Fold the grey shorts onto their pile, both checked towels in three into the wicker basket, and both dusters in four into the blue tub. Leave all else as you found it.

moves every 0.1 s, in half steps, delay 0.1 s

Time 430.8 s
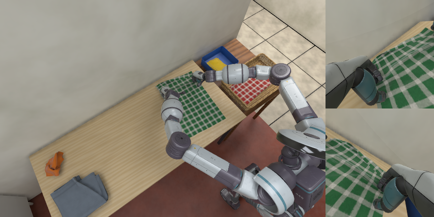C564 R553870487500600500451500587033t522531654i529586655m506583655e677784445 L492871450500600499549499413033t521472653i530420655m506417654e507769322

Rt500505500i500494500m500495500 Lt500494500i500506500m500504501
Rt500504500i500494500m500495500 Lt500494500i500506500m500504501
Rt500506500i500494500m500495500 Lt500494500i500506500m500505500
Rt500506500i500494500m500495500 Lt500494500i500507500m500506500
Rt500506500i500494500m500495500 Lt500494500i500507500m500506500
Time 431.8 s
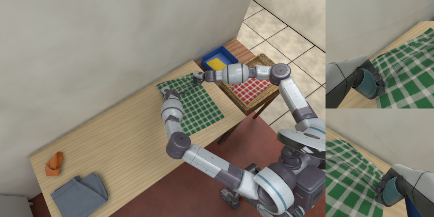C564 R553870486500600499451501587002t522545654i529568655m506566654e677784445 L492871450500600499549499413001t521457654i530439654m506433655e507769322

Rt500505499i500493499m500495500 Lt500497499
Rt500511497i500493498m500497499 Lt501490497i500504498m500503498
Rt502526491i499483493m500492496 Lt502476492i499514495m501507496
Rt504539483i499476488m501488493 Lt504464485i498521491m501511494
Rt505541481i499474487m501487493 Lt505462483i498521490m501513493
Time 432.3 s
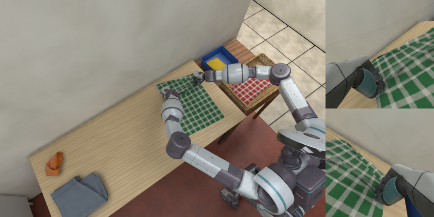C564 R553870487500600499451501587000t522545655i529564655m506563655e677784445 L491871450500600499549500413000t521454654i530441653m506436655e507769322

Li498521489
hold
hold
hold
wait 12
R498504500 L498500500
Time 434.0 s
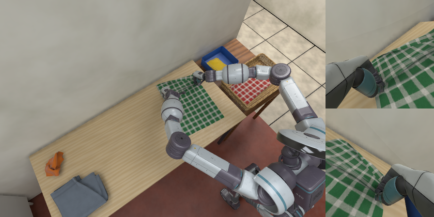C564 R553870487500600499451501587000t523547654i530565655m506561654e677784445 L492871450500600500549500413000t520452653i530442653m506436655e507769322

R498494500 L498492498
R500484500 L500482498
R502474500 L500474500
R502470498 L502470500
R502470498e504480501 L502470498t506464483
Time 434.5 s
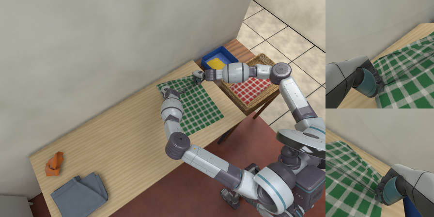C564 R553866487500600499451501587000t523547654i530565655m506560653e677783445 L491867450500600499549499413000t520452653i530442653m506436655e507768321

R502472500e504478501 L502472498e501480496
R500472500 L502474500
R500472498 L502470500
R502474498 L502472498
R502476500 L500476498
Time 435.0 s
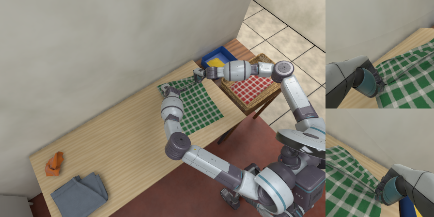C564 R553859486500600499451501587000t523547654i530565655m506560653e678778445 L492859449500600499549500413000t520452653i530442653m506436655e507763319

R502480500 L500482498
L500490500
R500498500
hold
hold
hold
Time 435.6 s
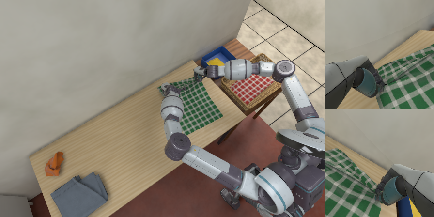C564 R554855486500600499451501587000t523547654i530565655m506560653e679777445 L492856449500600499549499413000t520452653i530442653m506436655e506762318

R502488498 L502488498
R502476498 L504474497
R504460497500498500500e508474501 L505458495500498500500e501470492
R506450497e512472500 L507452493
R508438497502498500500e516468500 L509440493500498500500
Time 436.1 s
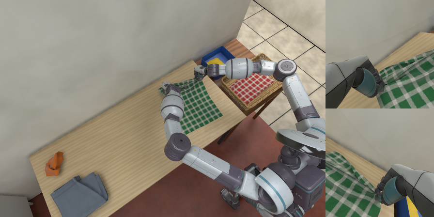C564 R554849486500600499450501587000t523547654i530565655m506560653e680774445 L493850449500600499550500413000t520452653i530442653m506436655e506759317

R509436495500498500500e516468500 L511434492500498500500
R507426495 L513426492
R511432492500498500500 L514432488500498500500
R511430492e520466499 L514432488
R513432492502498500500e520464497 L515432490502498502500e500476490
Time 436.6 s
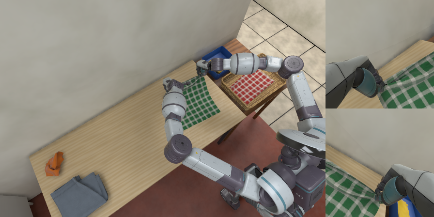C564 R556831484500600500449500586000t523547654i530565655m506560653e685766445 L496832446500600500552500414000t520452653i530442653m506436655e506749312

R515428492502498502500e522464497 L516430487502498502500e505462479
R517434489502498502500e526470498 L518436483502498502500e507458477
R517426489505498503500e526466496 L520426487504498501500
R518432487504498501500e524470496 L522434485502498502500e498482474
R518434487502498502500e526472496 L520434483502498502500e492498473
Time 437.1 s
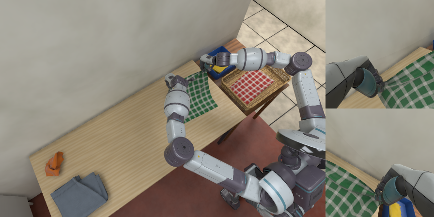C564 R561813481498600503447496585000t523547654i530565655m506560653e691757444 L500814443498600503553504415000t520452653i530442653m506436655e507739305

R516432487502498502500e525470494 L520436483502498502500
R518434487502498502500e523472494 L520434483502498502500
R520432487504498501500e525474494 L524432482502498502500
R522432487504498501500e525474492 L524432484502498502500e501482480
R520434487504496501500e523472492 L526434484505498503500e495500481
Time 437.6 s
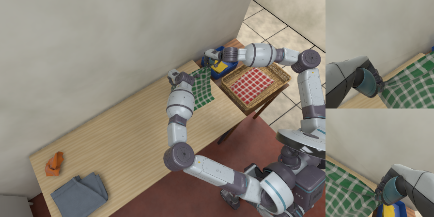C564 R565795478496600507446492584000t523547654i530565655m506560653e698750443 L506796438496600506555507417000t520452653i530442653m506436655e507734298

R521434489502496502500e525474492 L524436482e497496480
R520434487502498502500e525476492 L522436483502498502500e501486482
R522432487505498503500e523474490 L524434484503496504500e498496486
R522432487e523474490 L526434484505496503500e498498488
R520432487502498502500e521476491 L526436484e500496490
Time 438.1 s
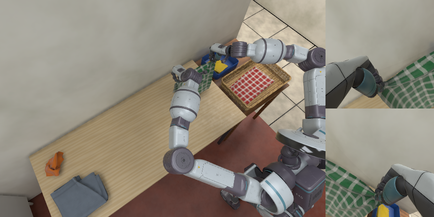C564 R571777475493599510444488582000t523547654i530565655m506560653e704743441 L512778434493599510557512418000t520452653i530442653m506436655e506733294

R518432487502498502500e517476491 L522432485502500502500e499500494
R516434487504498501500e517476489 L518434485503500504500e499498496
R516436487504500501500e513474490 L516434487e502498498
R515440490502500502500e511476490 L517438489502500502500e501502504
R513446492 L515448492502500502500e500500502
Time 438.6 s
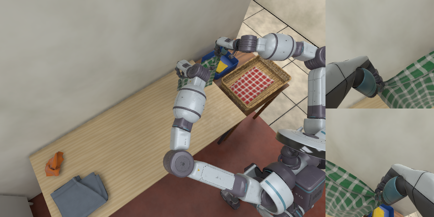C564 R576759471491599513443484581000t523547654i530565655m506560653e709736438 L517761430491599513557516419000t520451653i530442653m506436655e506732292

R509458495502500502500 L509460495
R505470495 L507472495
R504486497 L504484497500500500500
hold
hold
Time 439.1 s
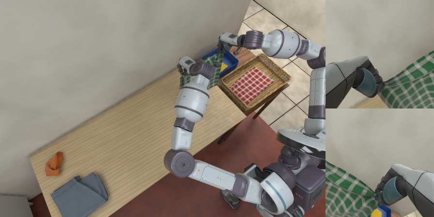C564 R578751470490598514443483581000t523547654i530565655m506560653e710733436 L519752429490599514557517419000t520451653i530442653m506436655e507731292

hold
hold
hold
B500499500
B499496500
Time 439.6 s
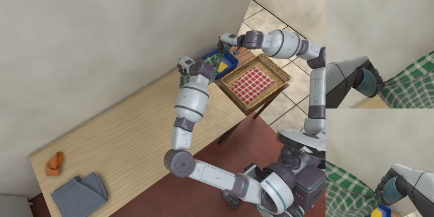C564 R578751470490598514443483581000t523547654i530565655m506560653e710733436 L519753429490599514557517419000t520451653i530442653m506436655e507731292

B499493500
B499490500
B499487500
B498484500
B497482500
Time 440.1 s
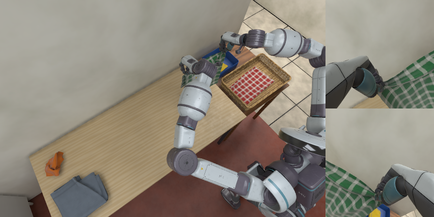C564 R582751472490598514443483581000t523547654i530565655m506560653e714733438 L523753431490599514557517419000t520451653i530442653m506436655e510731294

B497480500
B497477500
B497475500
B496473499
B496471499
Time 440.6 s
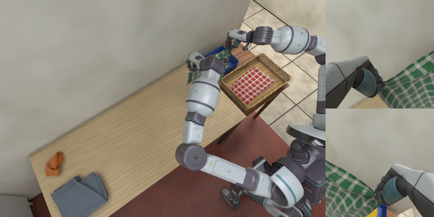C564 R592751478490598514443483581000t523547654i530565655m506560653e724733444 L534753437490599514557517419000t520451653i530442653m506436655e520731299

B496469500
B496467500
B496466500
B495464500
B495463500
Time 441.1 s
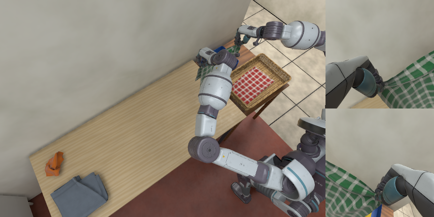C564 R608751486490598514443483581000t523547654i530565655m506560653e739733451 L549753445490599514556517419000t520451653i530442653m506436655e535731308

B495462499
B495461499
B495460500
B495459500
B494459500
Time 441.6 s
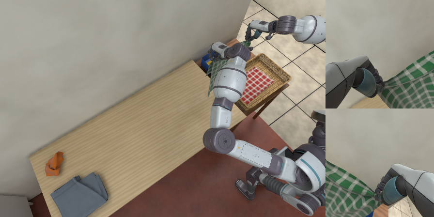C564 R627751496490598514444483581000t523547654i530565655m506560653e757733461 L568753455490599514556517419000t520451653i530442653m506436655e553731317

B494459499
B494459499
B495459500
B495460500
B495461500
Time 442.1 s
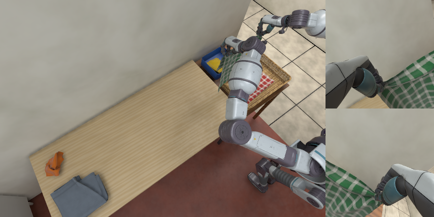C564 R647751506490598514444483581000t523547654i530565655m506560653e777733471 L588752465490599514556517419000t520451653i530442653m506436655e573731328

B495461499
B495462500
B495463500
B495464500
B495466499
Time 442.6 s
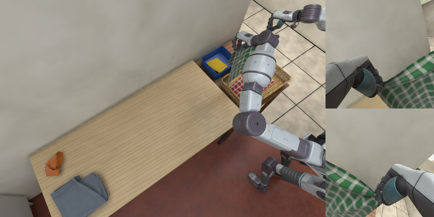C564 R665751516490598514444483581000t523547654i530565655m506560653e795733481 L606753475490599514556517419000t520451653i530442653m506436655e591731338

B496468499
B496469500
B496471500
B496473500
B497475500
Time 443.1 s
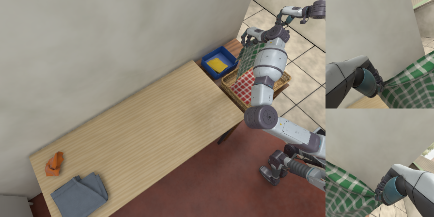C564 R680751524490598514444483581000t523547654i530565655m506560653e811733489 L621753483490599514556517419000t520451653i530442653m506436655e606731346

B497478500
B498480500
B498483499
B498485500
B498488500
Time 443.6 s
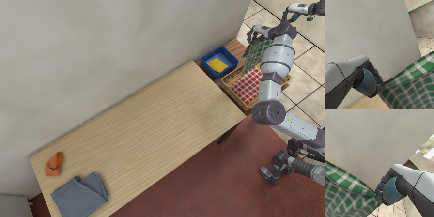C564 R690751529490598514444483581000t523547654i530565655m506560653e821733494 L631753488490599514556517419000t520451653i530442653m506436655e617731351

B499490500
B499493500
hold
B500499500
hold
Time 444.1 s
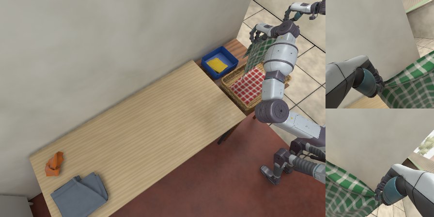C564 R693751531490598514444483581000t523547654i530565655m506560653e825733496 L635753490490599514556517419000t520451653i530442653m506436655e621731353

hold
hold
hold
hold
hold
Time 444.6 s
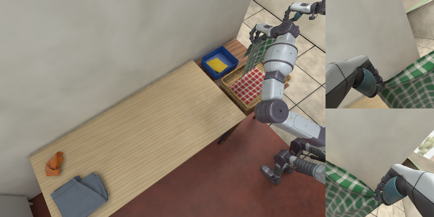C564 R693751531490598514444483581000t523547654i530565655m506560653e825733496 L634753490490599514556517419000t520451653i530442653m506436655e621731353

hold
hold
hold
hold
hold
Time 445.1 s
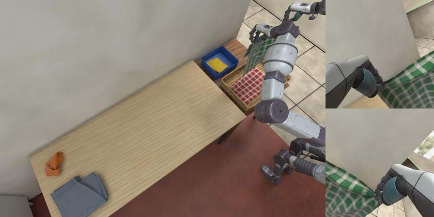C564 R693751531490598514444483581000t523547654i530565655m506560653e825733496 L634753490490599514556517419000t520451653i530442653m506436655e621731353

hold
hold
hold
hold
hold
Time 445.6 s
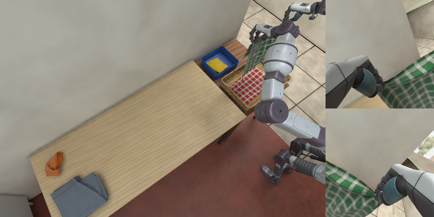C564 R693751531490598514444483581000t523547654i530565655m506560653e825733496 L634753490490599514556517419000t520451653i530442653m506436655e621731353

hold
R496504503 L498502500500502500500
R493508505500498500500 L494506503500506500500
R489514508500496500500 L490512503500510500500
R487518510500496500500 L489516506500514500500
R485522510500496500500 L489520506500514500500
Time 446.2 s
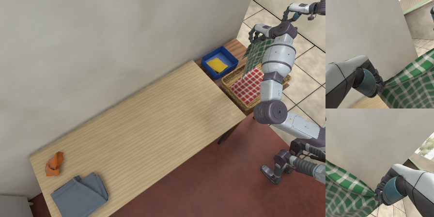C564 R691753532490598514443483580000t523547654i530565655m506560653e825734497 L633754491491599514552517416000t520451653i530442653m506436655e620733353

R485522508500496500500 L491520505502514500500
R487522508500496500500 L490522503502514500500
R491522507500496502500 L490524502500514500500
R491522505500496502500 L490524503500516500500
R493522505500496500500 L492524503500516500500
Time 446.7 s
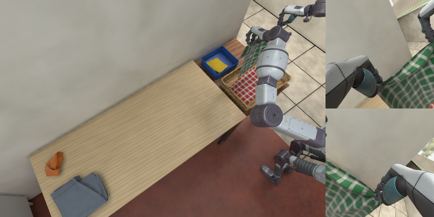C564 R688759534489598514440482578000t523547654i530565655m506560653e823737498 L630760492492598516540517410000t520451653i530442653m506436655e617738351

R493522505e498504502 L494526503500514498500e493516491
R492524503500498500500 L492528501500514498500
R492524503500496500500 L492528501502514500500
R494528503 L494532501502514500500
R494526503500498500500 L494536503500514500500
